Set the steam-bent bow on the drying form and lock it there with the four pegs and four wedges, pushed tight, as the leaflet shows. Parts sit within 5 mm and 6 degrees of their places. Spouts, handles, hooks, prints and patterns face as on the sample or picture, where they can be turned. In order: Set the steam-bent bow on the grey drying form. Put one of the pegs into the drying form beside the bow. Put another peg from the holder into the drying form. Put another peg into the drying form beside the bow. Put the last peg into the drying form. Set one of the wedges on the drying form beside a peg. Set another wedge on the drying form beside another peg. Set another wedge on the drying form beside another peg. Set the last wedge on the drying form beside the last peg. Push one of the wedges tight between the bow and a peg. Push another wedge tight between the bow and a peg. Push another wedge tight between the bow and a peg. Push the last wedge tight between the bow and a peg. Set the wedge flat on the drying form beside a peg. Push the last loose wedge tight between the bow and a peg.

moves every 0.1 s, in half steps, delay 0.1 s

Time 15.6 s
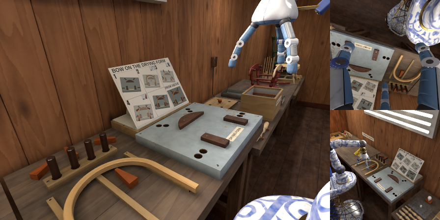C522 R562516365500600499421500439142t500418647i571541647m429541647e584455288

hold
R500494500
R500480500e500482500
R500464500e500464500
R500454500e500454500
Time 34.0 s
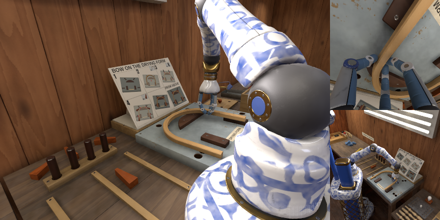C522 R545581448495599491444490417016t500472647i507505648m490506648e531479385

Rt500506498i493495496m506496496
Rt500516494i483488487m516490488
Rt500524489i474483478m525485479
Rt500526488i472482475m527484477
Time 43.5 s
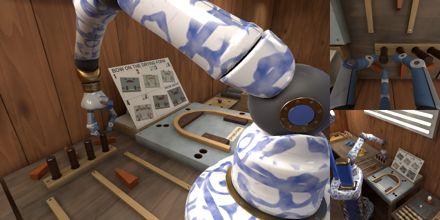C522 R435572396500600500406500465040t500472647i524514647m476514647e480473339

R503526507500502498500
R503532507
R502530502500500500500t500503500i497498500m503499500
R502520500t500509500i492496500m508496500
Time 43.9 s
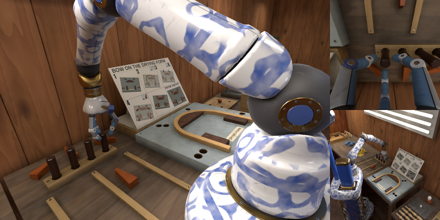C522 R436578397501600500406501466039t500473647i523514647m476514647e478476341

R502510500t500512500i490494500m511494500
R500504500t500509497i489493495m511494495
Rt500502500i498499500m502499500
Rt500510495i487493493m513493493
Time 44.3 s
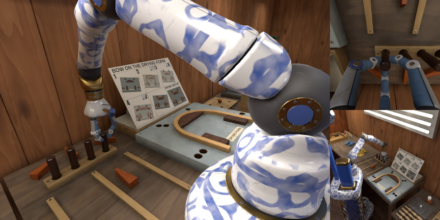C522 R436580397501600500406501465022t500481646i516509646m484509646e478477341

Rt500523488i473485482m527485483
Rt500532479i462478467m537478468
hold
R500496500
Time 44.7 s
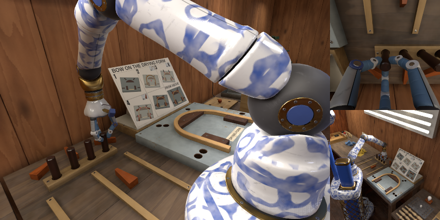C522 R436580397501600500406501465018t500484646i515509646m485509646e478477341

R500484500
R500468500
R506444503
R512422510
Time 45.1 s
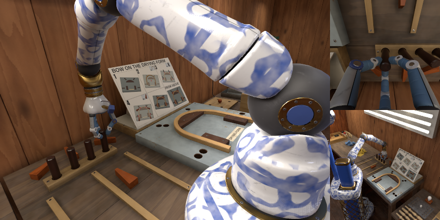C522 R436573397501600500406500465018t500484645i515509646m485509646e480474340

R528426525e525468496
R548444541500500500500
R569468558
R587486574500500500500
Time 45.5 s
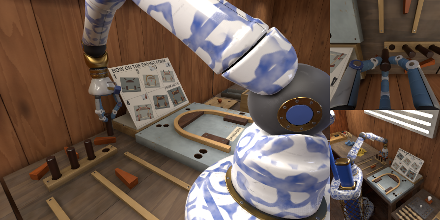C522 R446561405500600500406500466018t500484645i515509646m485509646e486468342

R594496581
R596498581
R596498579
R596496581
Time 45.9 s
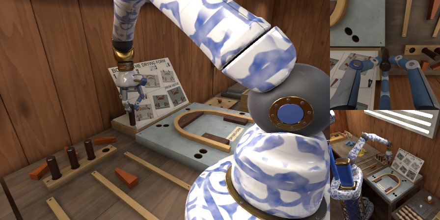C522 R466560422500600500406500465018t500484645i515509646m485509646e493467353

R596496583e528514551
R596498581
R594498579
R598498581
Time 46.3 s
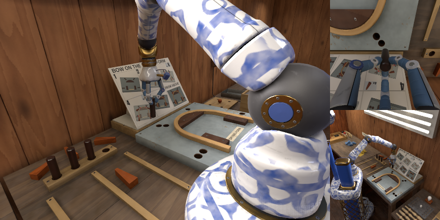C522 R486560440500600499406500465018t500484645i515509646m485509646e501470364

R596498579
R594498579
R594498581
R594498581
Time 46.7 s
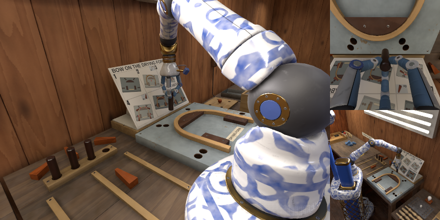C522 R507559457500600499406500465018t500484645i515509646m485509646e511478378

R592498578
R585500571
R568514556i464477467m536479468
R546528540
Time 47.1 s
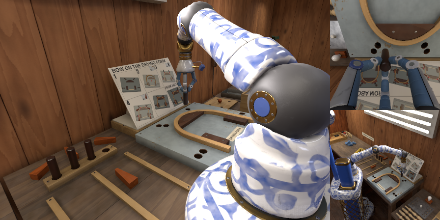C522 R524560471500600499406500466018t500484645i515509646m485509646e525492391

R523532522
R509530508
R500518502
hold
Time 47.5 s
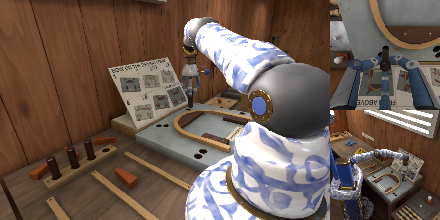C522 R528566474500600499406500466018t500484645i515509646m486509646e527498393

R500500500
hold
hold
hold
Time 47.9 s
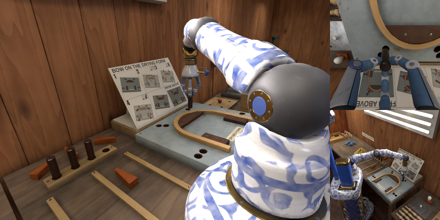C522 R528566474500600500406500466018t500484645i515509646m486509646e527497393

R498510498
R499522496498500498500
R499524496
R498522498
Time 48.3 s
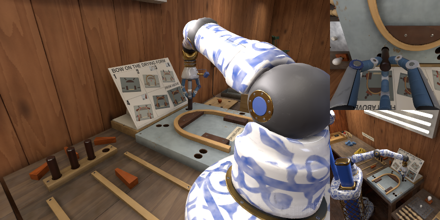C522 R527570474501600499406501466018t500484645i515509646m486509646e526498393

R500522500
R500524500
R500530500
R500536498
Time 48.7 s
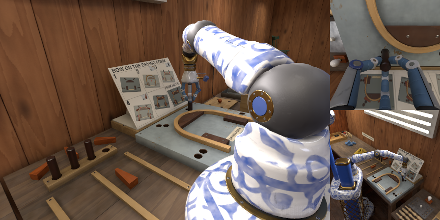C522 R527574473501600499406501465018t500484645i515509646m486509645e526500394

R500538500e491518503
R500536500
R500532500
R500526498
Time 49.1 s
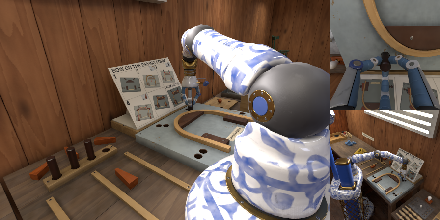C522 R527580474501600499406501465018t500484645i515509646m486509645e525503394

R500518498
Ri464477468m536480470
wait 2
R500508498t500516492i479487487m520488488
R498500500t500499500i499500500m501500500
R500500500i501500500m499500500
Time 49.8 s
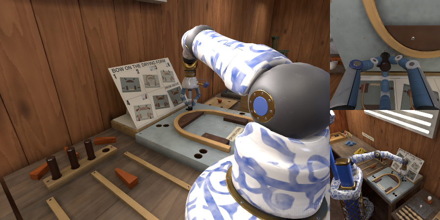C522 R527580474501600499406501465019t500483645i515509646m485509646e525503394

R500500498t500499500i501500500m499501500
Rt500499499i501500499m499501499
Rt500498499i501501499m499501499
Rt500492500i507504500m494504500
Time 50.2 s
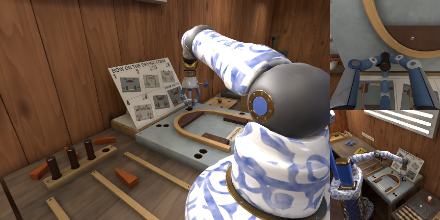C522 R527580473501600499406501465024t500481645i517510646m483510646e525502394

Rt500491501m492504501
Rt500494501m494503501
R500498500
R500484500
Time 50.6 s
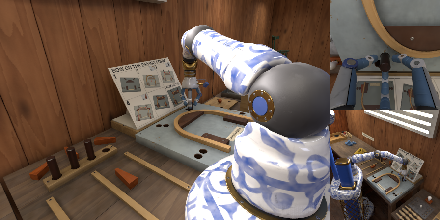C522 R527580473501600499406501466039t500472646i524514646m476514646e525502394

R498468500
R488456490502500500500
R471452477
R447464455
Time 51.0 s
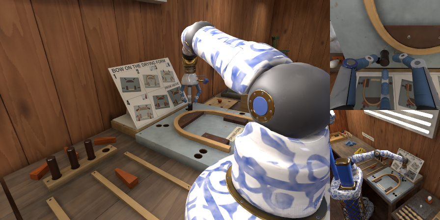C522 R526573472501600500406501466040t500472646i524514646m476514646e522495391

R426482435
R410494420
R405496415e434444434
R401496412e438452433
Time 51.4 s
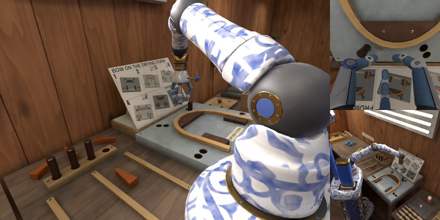C522 R509570458500600500406501465040t500472646i524514646m476514646e509480378

R403496415e446460436
R401496414e452464435
R403496415e456472438
R403496415e460476438
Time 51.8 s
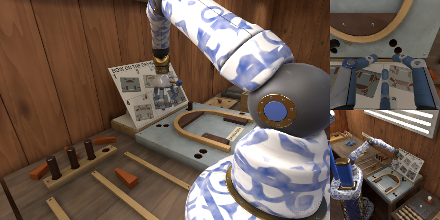C522 R488569440501600501406501466040t500472646i524514646m476514646e498472364

R401496412e462480439
R401496414e465484441
R401496414500500502500e467490442
R403496415e469494444
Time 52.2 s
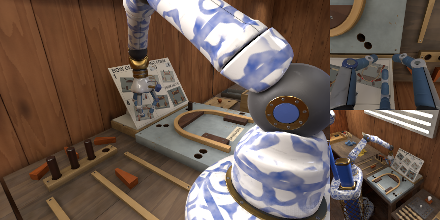C522 R468568421501600501406501466040t500472646i524514646m476514646e490469351

R403496415e469498446
R401496414e468502450
R401498414e470508452
R403498415498500502500e471512455
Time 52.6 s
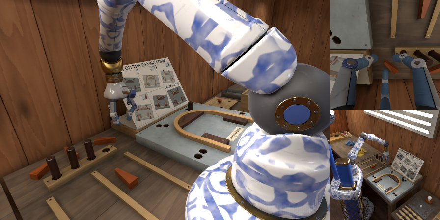C522 R446568403501600501406501466040t500472646i524514646m476514646e484469340

R408498420e470516459
R424502432
R444510448
R468520470
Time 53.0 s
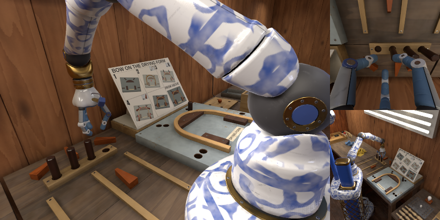C522 R429568388500600500406500466040t500472646i524514646m476514646e478472332

R484526487
R496518497
hold
hold
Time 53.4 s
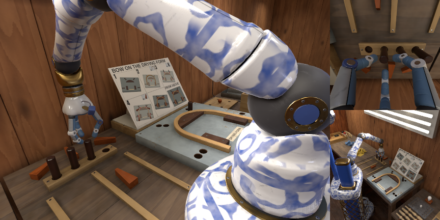C522 R426572385500600500406500466040t500472646i524514646m476514646e477474332

hold
hold
R501514504
R501526506498500498500
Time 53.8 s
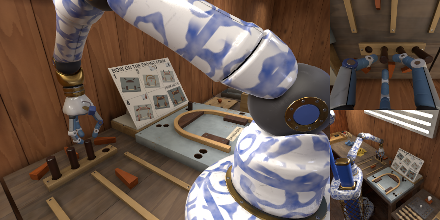C522 R426573385500600500406500466040t500472646i524514646m476514646e476475333

R501532504
R500530500t500502500i498499500m502499500
R500520498t500507500i494496500m507496500
R500510500t500511500i491494500m510494500
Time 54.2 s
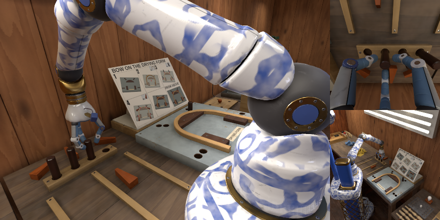C522 R426579386501600499406501466035t500475646i522513646m478513646e475478334

Rt500508500i493496500m507496500
Rt500508497i489494495m510494495
Rt500518491i476487485m523486485
Rt500528482i466480472m534480471
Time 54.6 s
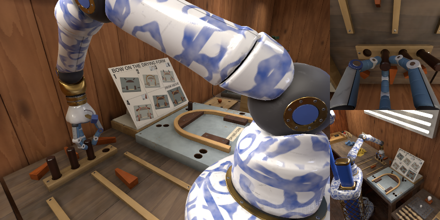C522 R426579386501600499406501466019t500483646i516509645m484509645e475478334

Rt500529480i465479469m536480469
Ri465480470m535480470
R500496500t500528481
R500484500t500527482i465479470
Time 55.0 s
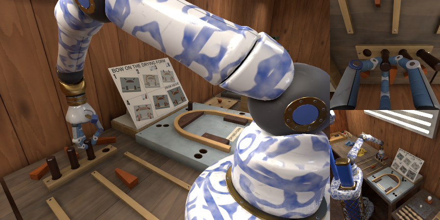C522 R426579386501600499406501466018t500484644i515509645m485509645e475478334

R502466500
R508438503502500502500
R519418507
R544426518
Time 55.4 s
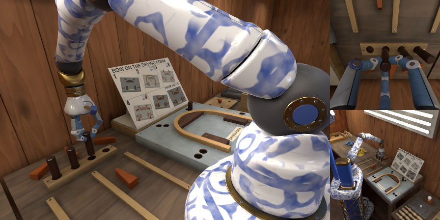C522 R428568387500600500406500466018t500484645i515509645m485509645e479472333

R568446530e539456498
R596472543
R614490548
R623496551
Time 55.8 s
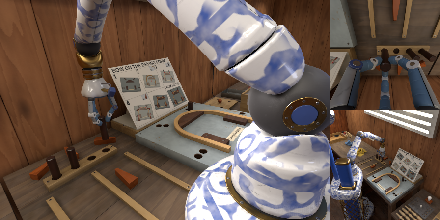C522 R446560394499600500406499466018t500484645i515509645m485509645e488462334

R625498552500500498500
R621498551
R621498551e538482525
R623498551
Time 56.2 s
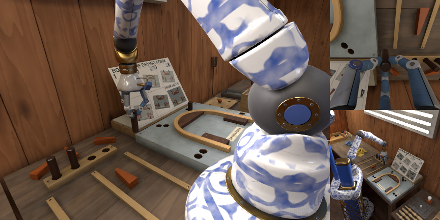C522 R473560405499600500406499465018t500484645i515509645m485509645e499456340

R621498551
R623496551
R623498551
R623498553
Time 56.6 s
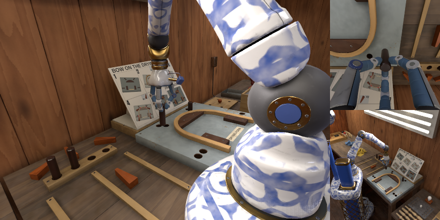C522 R499560416499600500406499465018t500484645i515509645m485509645e508454348

R621498551
R623498551m535481471e531510542
R623498551
R621498551
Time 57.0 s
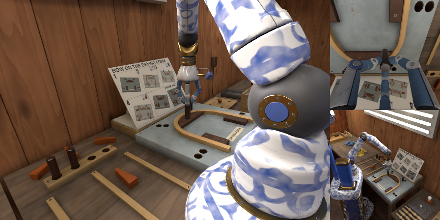C522 R525559427499600500406499465018t500484644i515509645m485509645e516456357

R621498551500500498500
R621498551
R621498551
R623498551
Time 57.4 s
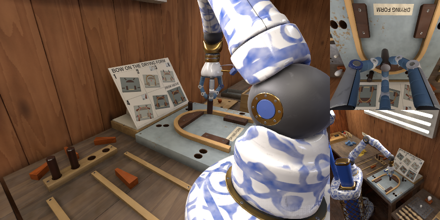C522 R551559437499600499406499465018t500484644i515509645m485509645e526461369

R623498551502500498500e553540556
R619498551
R614500548
R591512538
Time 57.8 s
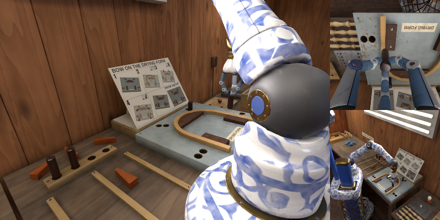C522 R576559448500600499406499465018t500484644i515509645m485509645e540471381

R562526527
R534532514
R515532507
R502520500
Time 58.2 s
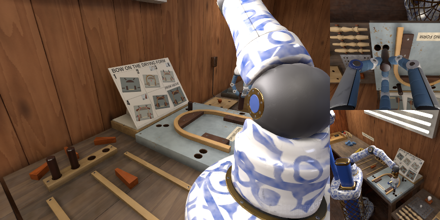C522 R586565452500600500406500465018t500484644i515509645m485509645e546477385

R498508500t500527483i466478470
hold
hold
hold
R498510498498500500500
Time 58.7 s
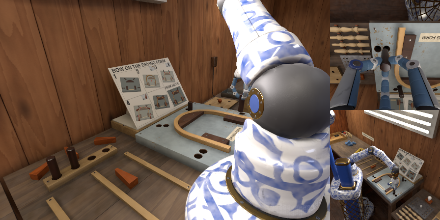C522 R586566452500600500406500465018t500484645i515509645m485509645e546478386

R497522495
R497526495496500501500
R499524496
R500522498
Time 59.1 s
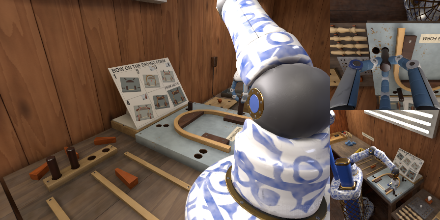C522 R585571451499600498406499465018t500484645i515509645m485509645e546480387

R500524500
R498530500
R500538500
R500538500e494520511
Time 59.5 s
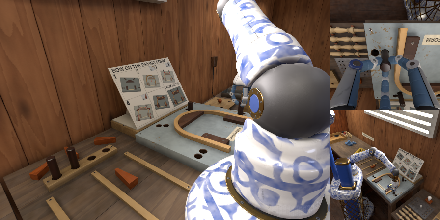C522 R585576451499600498406499465018t500484645i515509645m485509645e547482388

R500534500e494518509
R498530498
R500526498i465479469
R500518500
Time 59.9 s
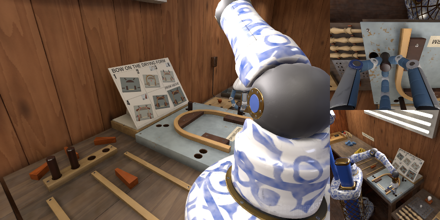C522 R585581451499600498406499465018t500484644i515509645m485509645e546484390

Rt500527482i465480470m535479470
hold
R500516498
Rt500521488i472484480m528483480
R500508498t500508497i489494495m511494495
R500500498t500499500i500500501m500500501
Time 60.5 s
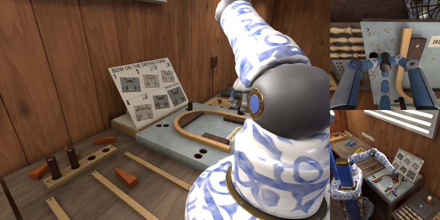C522 R585581451499600498406499465019t500484645i515509645m485509645e546484390

R500500498t500499500i501500500m500501500
Rt500499499i501500499m499501499
Rt500499499i501501499
Rt500494500i505503500m496502500
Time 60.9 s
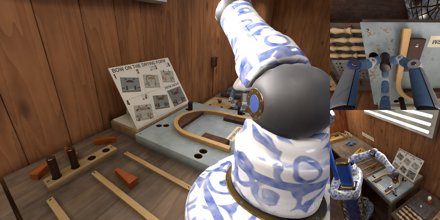C522 R585581451499600498406499465024t500481644i517510645m482511645e546484390

Rt500491501i506503501m494503501
Rt500493502m494503501
R500496500i503502501
R498484502i502501501
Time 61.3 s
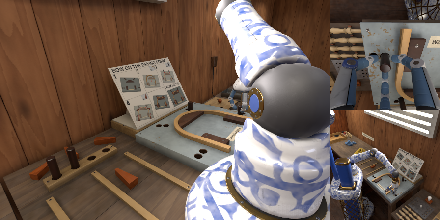C522 R585580451499600498406499465038t500473646i523513646m477514646e546484389

R496470499
R487456494t500499500
R470452487500500498500
R440464474
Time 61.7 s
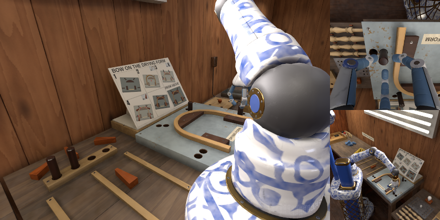C522 R582572450500600498406499465039t500472646i524514647m476514646e543478386

R413484461500500500500
R397494452
R385496446e429454452
R381496445500500500500e430460448
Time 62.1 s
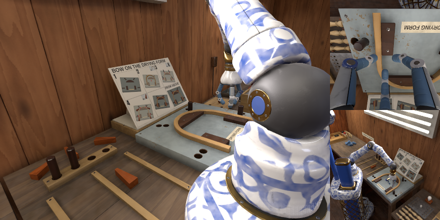C522 R561570440500600499406500465040t500472646i524514647m476514646e530468377

R383498448e438464447
R383498446e444468446
R383496446
R383496446
